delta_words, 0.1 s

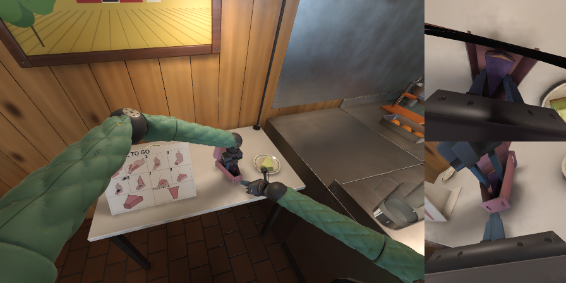R 165 771 524, -57 56 61, 82 29 50, 0. L 107 780 639, -1 100 0, 92 1 39, 39. Base. Camera 820, 0 67 74, 100 0 0

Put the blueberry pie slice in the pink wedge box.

R right 0 L down 2 tipaway 0 open 13 B500500500
